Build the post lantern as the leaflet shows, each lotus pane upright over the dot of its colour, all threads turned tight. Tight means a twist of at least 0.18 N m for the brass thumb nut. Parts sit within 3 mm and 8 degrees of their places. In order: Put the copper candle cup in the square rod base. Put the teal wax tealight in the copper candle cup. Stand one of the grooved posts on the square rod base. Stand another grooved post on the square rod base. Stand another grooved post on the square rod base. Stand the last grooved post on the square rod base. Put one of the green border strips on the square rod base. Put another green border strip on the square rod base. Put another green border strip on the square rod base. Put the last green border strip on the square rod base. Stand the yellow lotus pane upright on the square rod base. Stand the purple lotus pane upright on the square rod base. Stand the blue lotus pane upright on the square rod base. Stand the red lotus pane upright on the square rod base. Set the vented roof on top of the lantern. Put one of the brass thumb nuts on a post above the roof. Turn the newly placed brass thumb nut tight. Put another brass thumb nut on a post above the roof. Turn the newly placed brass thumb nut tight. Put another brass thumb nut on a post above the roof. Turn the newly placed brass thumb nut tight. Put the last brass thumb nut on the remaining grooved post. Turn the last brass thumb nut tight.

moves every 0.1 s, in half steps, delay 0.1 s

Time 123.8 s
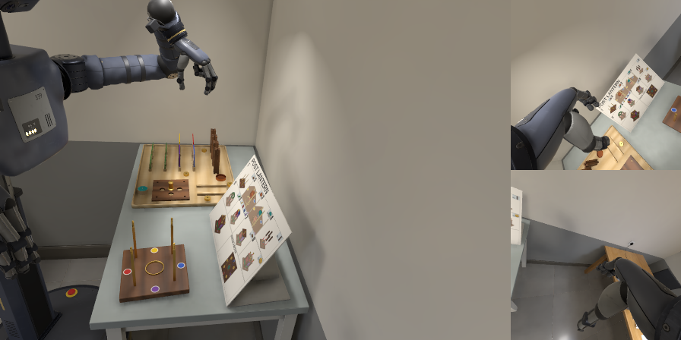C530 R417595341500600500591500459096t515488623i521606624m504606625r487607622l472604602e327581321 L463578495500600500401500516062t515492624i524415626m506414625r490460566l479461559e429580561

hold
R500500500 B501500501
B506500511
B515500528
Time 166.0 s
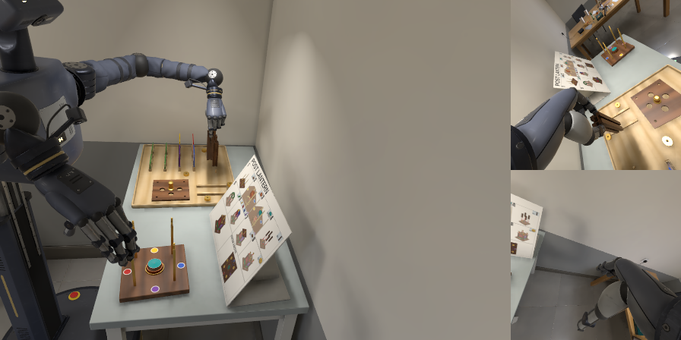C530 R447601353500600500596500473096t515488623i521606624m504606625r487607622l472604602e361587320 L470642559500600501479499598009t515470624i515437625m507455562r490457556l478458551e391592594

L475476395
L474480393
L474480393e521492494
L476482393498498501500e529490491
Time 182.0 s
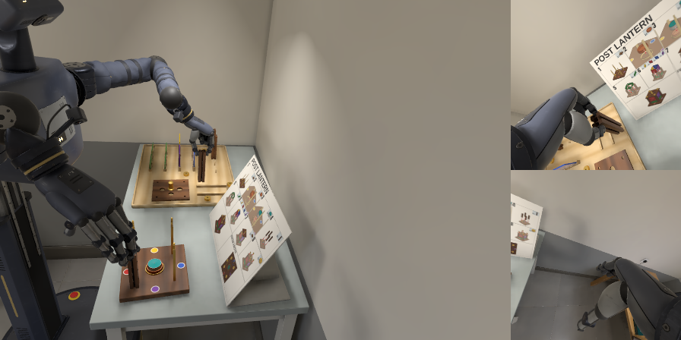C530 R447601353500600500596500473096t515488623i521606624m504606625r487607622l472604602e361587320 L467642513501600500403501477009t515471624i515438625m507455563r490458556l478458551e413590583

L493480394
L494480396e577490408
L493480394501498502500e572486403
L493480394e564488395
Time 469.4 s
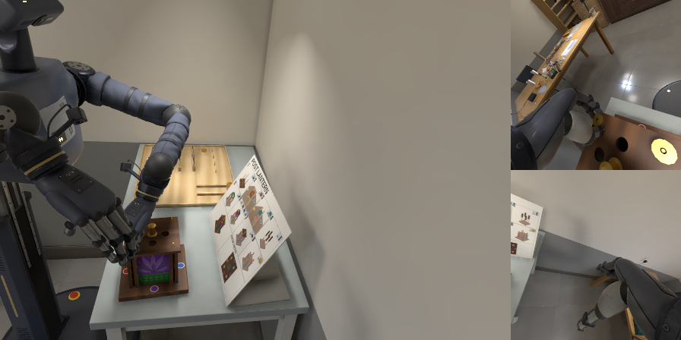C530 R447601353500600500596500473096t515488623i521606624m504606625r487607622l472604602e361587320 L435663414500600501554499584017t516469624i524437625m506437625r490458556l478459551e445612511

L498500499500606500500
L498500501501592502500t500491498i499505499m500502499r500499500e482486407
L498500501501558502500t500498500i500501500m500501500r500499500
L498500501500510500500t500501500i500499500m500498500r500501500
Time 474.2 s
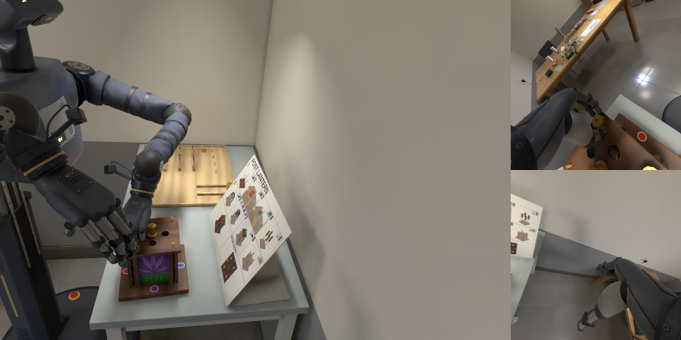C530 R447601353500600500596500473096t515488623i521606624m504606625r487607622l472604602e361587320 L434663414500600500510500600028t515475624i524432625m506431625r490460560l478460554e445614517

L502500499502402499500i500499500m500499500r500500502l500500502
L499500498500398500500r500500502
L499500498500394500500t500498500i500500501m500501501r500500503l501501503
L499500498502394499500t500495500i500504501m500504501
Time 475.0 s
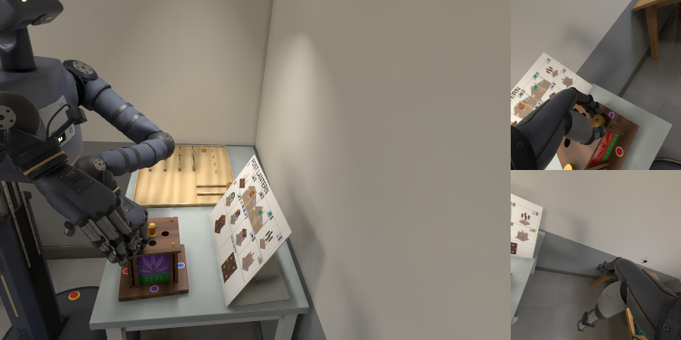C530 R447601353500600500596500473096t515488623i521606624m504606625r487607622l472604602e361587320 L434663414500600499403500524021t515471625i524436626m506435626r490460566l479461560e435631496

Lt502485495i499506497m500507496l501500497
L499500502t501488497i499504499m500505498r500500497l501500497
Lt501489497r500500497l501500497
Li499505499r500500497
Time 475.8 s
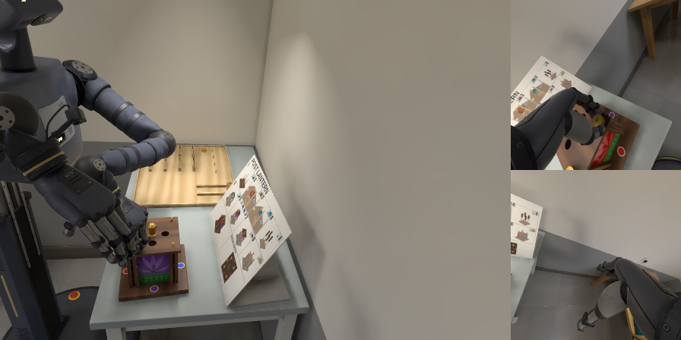C530 R447601353500600500596500473096t515488623i521606624m504606625r487607622l472604602e361587320 L434663414500600500409500541018t515470624i524437625m506436625r490460560l479461554e437629500

L500500500498606501500t500486495i499506498m500505498
L500500500498606501500t499485495i499507498m500506498r499499498l500499499e523452558
L498500501498600501500r499499499l500499499e524440537
L500500500499590502500
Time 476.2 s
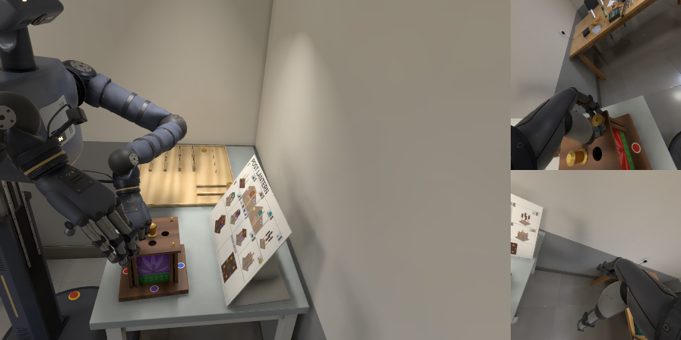C530 R447601353500600500596500473096t515488623i521606624m504606625r487607622l472604602e361587320 L434663414500600501465499594017t516469624i524437625m506436625r490459558l479460552e443619516

L500500500499584502500t500486496r500498499l500499499
L499500498499580502500
L499500498498580501500
L499500498500588500500
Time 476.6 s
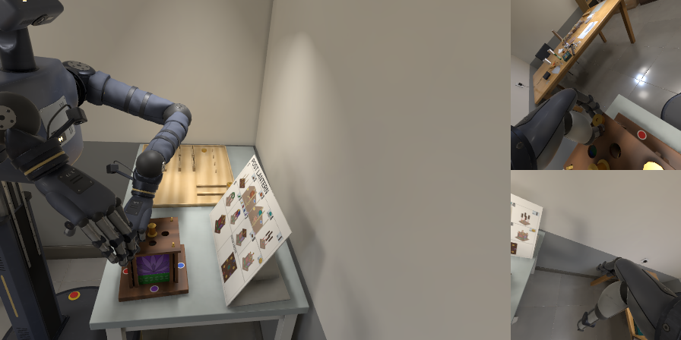C530 R447601353500600500596500473096t515488623i521606624m504606625r487607622l472604602e361587320 L435663414500600501528499596017t515469624i524437625m506436625r490458556l478459551e445612516

L499500498500598500500e495498431
L499500498500604500500
L498500499500606500500
L498500499501586502500t500493498i499503499m500503499e483484411
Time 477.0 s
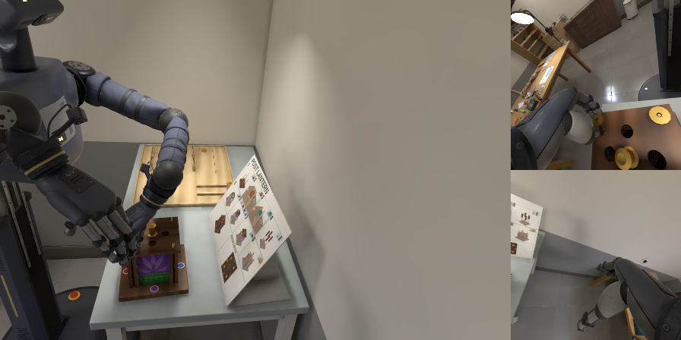C530 R447601353500600500596500473096t515488623i521606624m504606625r487607622l472604602e361587320 L435663414500600500584500555017t516469624i524437625m506436625r490457556l478458551e444612502

L498498499502550501500t499500500i500499500m500499500
L498500501502498499500t499501500i500498500m500498500
L498500501501442498500t499502500i500497500m500497500
L499500502501406498500t499502499i500496500m500496500
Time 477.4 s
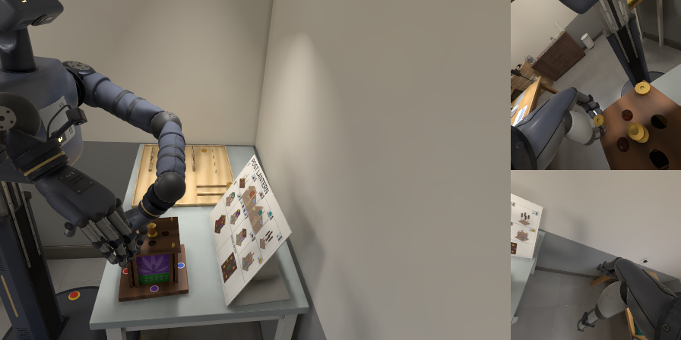C530 R447601353500600500596500473096t515488623i521606624m504606625r487607622l472604602e361587320 L435663414499600500598501522021t516472625i524436625m506436625r490457556l478458551e442610491

L499500504500394500500e517502599
L499500502498398501500t500502500
L498500501498408501500r500500501l500500501
L498500501500416500500i500499500r500501502l500501504e504490547
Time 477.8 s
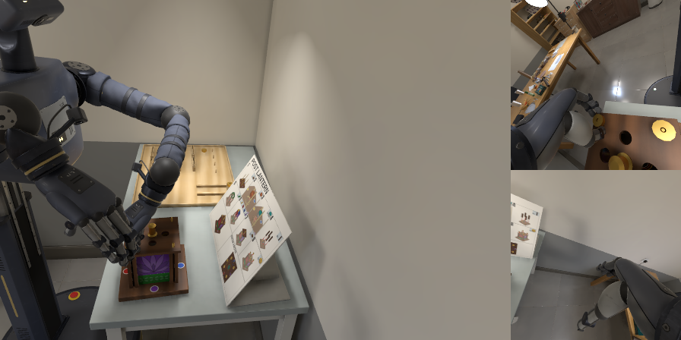C530 R447601353500600500596500473096t515488623i521606624m504606625r487607622l472604602e361587320 L435663414500600501565500576026t515474624i524432625m506432625r490457556l478458551e446611510

L498500501500420500500m500499500r500502506l500501503e492528533
L498500501498418501500r500501504l501502505e480564520
L500500500500412500500l500500503
L502500499500404500500r500500502l500500503e481548482
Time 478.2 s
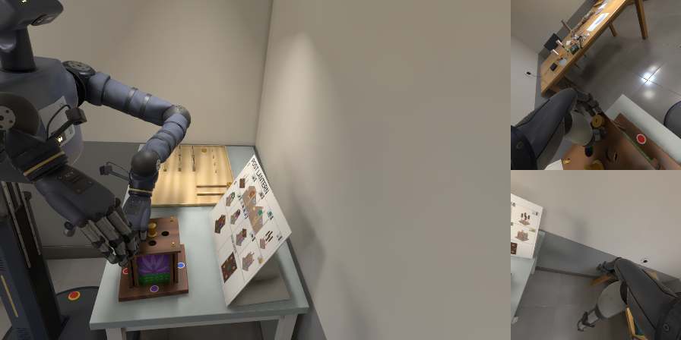C530 R447601353500600500596500473096t515488623i521606624m504606625r487607622l472604602e361587320 L434663414499600500500500600029t515475624i524431625m506431625r490459561l478460555e444616518

L501500498501398498500l500500502
L499500498501396498500r500500502
L500500500501394498500t500495500i500504500m501504500r500501504l501501502
L500500500502394499500e469534411
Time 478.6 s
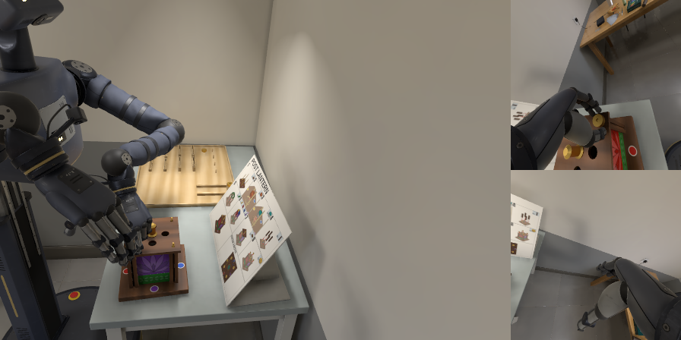C530 R447601353500600500596500473096t515488623i521606624m504606625r487607622l472604602e361587320 L434663414499600500440500580029t515475624i524431625m506431625r490459563l478460558e440626510

L500500500502408499500t500495500i500504500e476512415
L498500501502442499500t500497500i500504500m500504500
L501500502504490499500t501495499i500501500m499501500r500500499
L501500502504548499500t502489497i499503499m499504499r500500497l500500498
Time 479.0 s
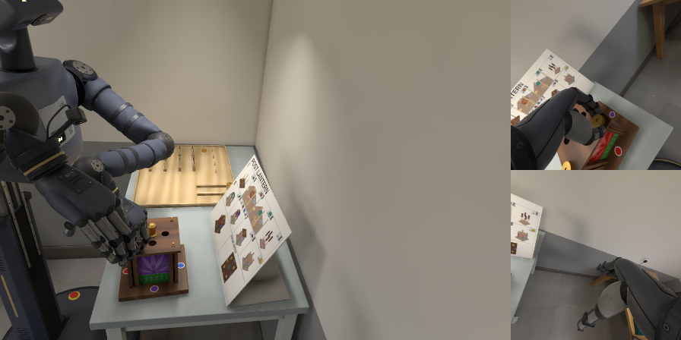C530 R447601353500600500596500473096t515488623i521606624m504606625r487607622l472604602e361587320 L434663414500600498402500520021t514471625i524436625m507435625r490460566l479461559e435630495

L501502504502590499500t502483495i499506498m499506497l501500497e534466576
L501500504500604500500t501484495r500500497
L501500502500606500500t499484495i499507498m500507497r500500497l501499497
L502500499500608500500t498485495r500500497
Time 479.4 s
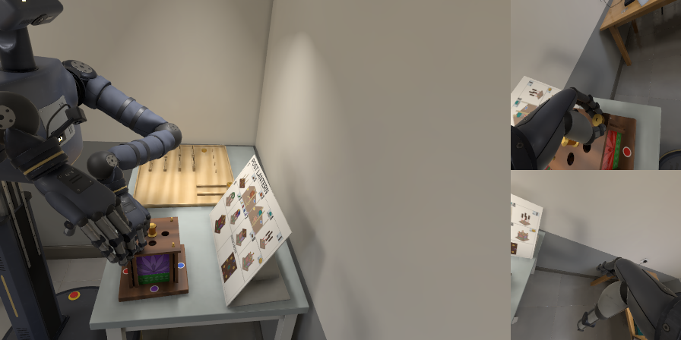C530 R447601354500600500596500473096t515488623i521606624m504606625r487607622l472604602e361587320 L434663414500600500426500567018t517469624i524437625m505436624r490460563l479461557e440625508

L502500499499604502500r500500497l500500498e525440547
L502500499499594502500t498485495r500500497l500500498
L502498499498584501500
L502498499498582501500t498485495r500499497l500499498
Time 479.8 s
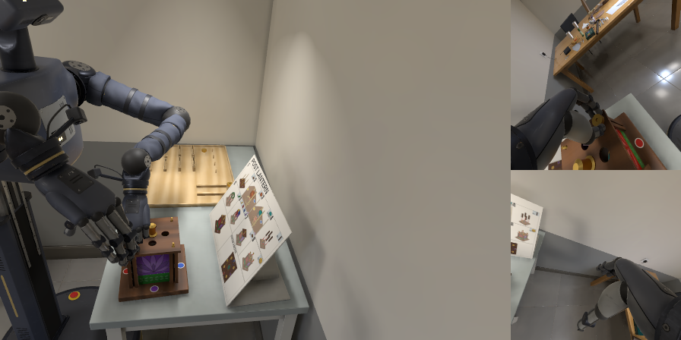C530 R447601353500600500596500473096t515488623i521606624m504606625r487607622l472604602e361587320 L434663414500600501492499600017t516469624i524437625m505436624r490460560l479460554e445614517

L501498498498582501500
L501498498498584501500
L499500498501594502500t497485495r499499499l500499499e496500437
L499500498501604502500
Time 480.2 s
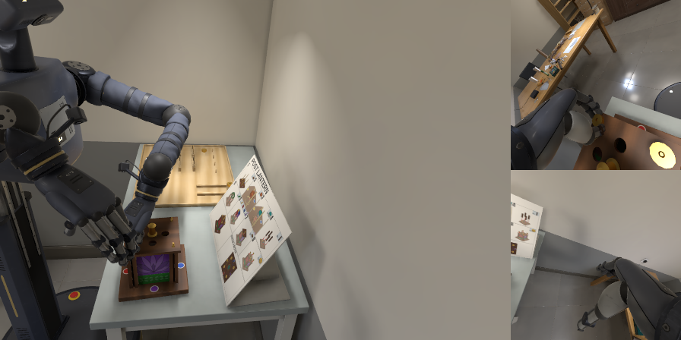C530 R447601353500600500596500473096t515488623i521606624m504606625r487607622l472604602e361587320 L435663415501600500550500586017t516469624i524437625m505436624r490459557l479459552e445612512

L499498496501608502500
L499498496501598502500t498490497i499505499m501505499e481484404
L497498497500566500500t499497500i500501500m500501500
L496498499500522500500t500501500i500499500m500499500
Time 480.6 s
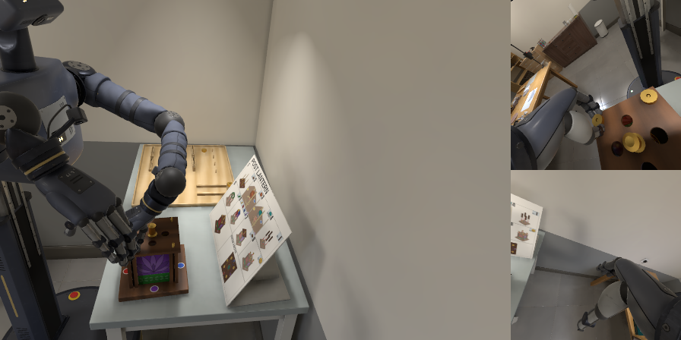C530 R447601353500600500596500473096t515488623i521606624m504606625r487607622l472604602e361587320 L435663414500600500596500529017t516469624i524437625m506436624r490459557l478459551e443611494

L498498501500464500500t500502500i500498500m500497500
L498500501500418500500t500502499i500496500m500496500e517510580
L499500502498398501500
L499500502498398501500m500499500
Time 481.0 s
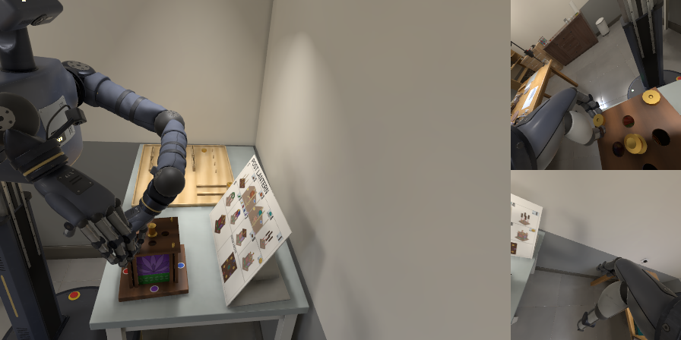C530 R447601353500600500596500473096t515488623i521606624m504606625r487607622l472604602e361587320 L435663414501600501588499547023t515472624i524435625m506434625r490459557l478459551e444611499

L498498501499406502500e512482569
L498498499499414502500t500502500i500499500r500500502l500500502
L498500499500418500500m500499500r500501506l500500503e497512538
L498500501500418500500t500503501l500501503e482562525
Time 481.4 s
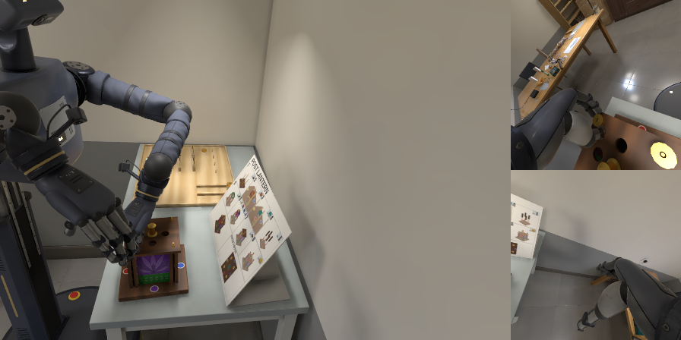C530 R447601353500600500596500473096t515488623i521606624m504606625r487607622l472604602e361587320 L435663414500600500543500590025t516473624i524433625m506432625r490459557l478459551e446608514

L501500502500414500500i500499501m501499501l500501503e479568514
L501500502500406500500i500499500r500500502l501503504
L499500498500400500500m500499500r500500502l501501504
L499500498500398500500r500500502l501501503
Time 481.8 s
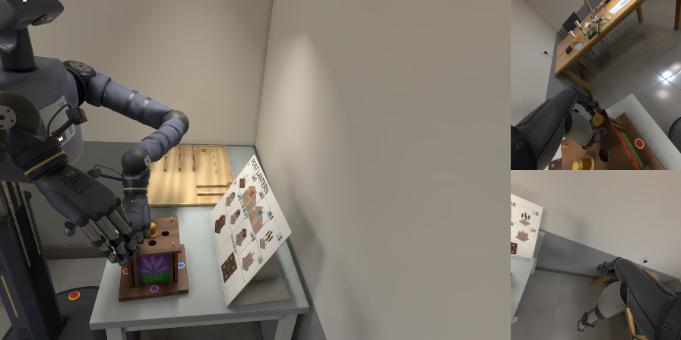C530 R447601354500600500596500473096t515488623i521606624m504606625r487607622l472604602e361587320 L434663414500600500473500596030t515476624i524431626m506431625r490460563l478460556e443620517

L501500498502394499500t500496500i500503500m500504500r500500503
L500500500502392499500t500494500i500504500l500500501
L500500500504398499500i500504500m500504500e468528407
L498502501504428499500t500498500e478510431
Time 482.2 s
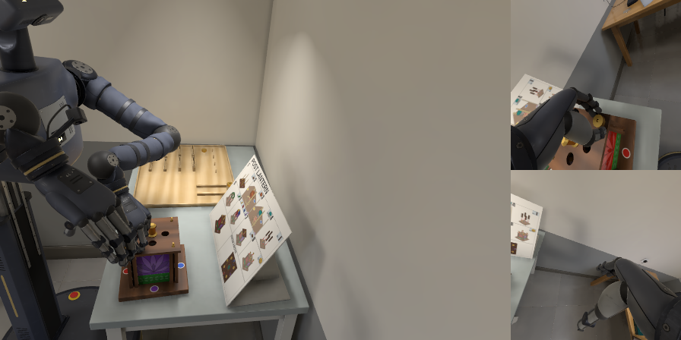C530 R447601353500600500596500473096t515488623i521606624m504606625r487607622l472604602e361587320 L435663414499600499413500549024t515473625i524433625m506434625r490460566l479461559e437629504

L498502501504464499500t500494498i499502499m500503499r500500499l500500499e492494463
L501502502504486499500t501487496i499504499m500505498r500500497l501500497
L501500504t501491497i499503499
Lt501490497i500503499r500500497l501499497
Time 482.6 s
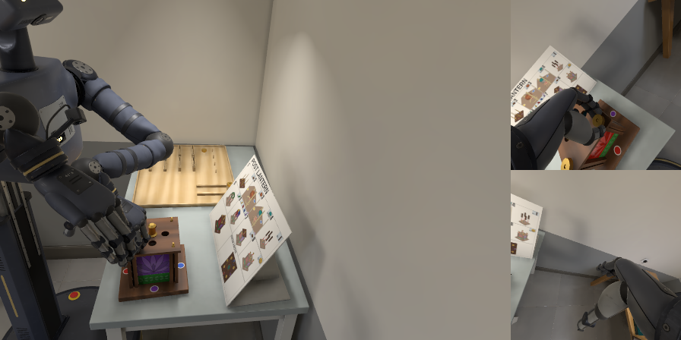C530 R447601353500600500596500473096t515488623i521606624m504606625r487607622l472604602e361587320 L434663414500600499402500517020t515471624i523436625m506435625r490460566l478461559e435630494

Lt500489497i500504499m500505498r500500497l501499497
L501500502500504500500t500488497m500506498
L501500502500538500500t500489497m500505498r500500497l500500498
L501500502500576500500t500491497i499503499r500499497l500500498e532474568
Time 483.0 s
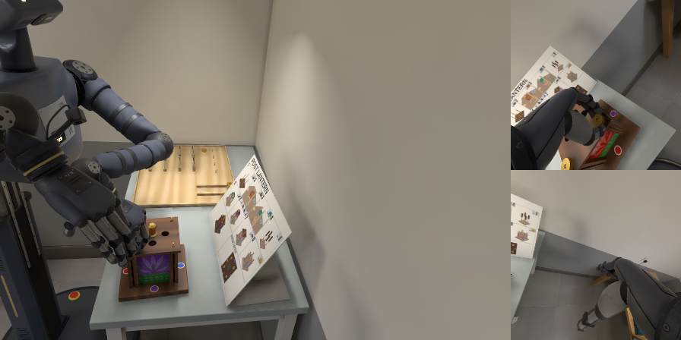C530 R447601353500600500596500473096t515488623i521606624m504606625r487607622l472604602e361587320 L434663414500600500402500521019t516470624i524436625m506436625r490460561l479460555e435630494

L501500502501596502500t499492498m500503499l500500498
L500500500501602502500t498493498i499503499r500499497l500499498
L499500498498602501500t498494499m500501500e523460573
L498498499498600501500t497495499r500499498l500499499
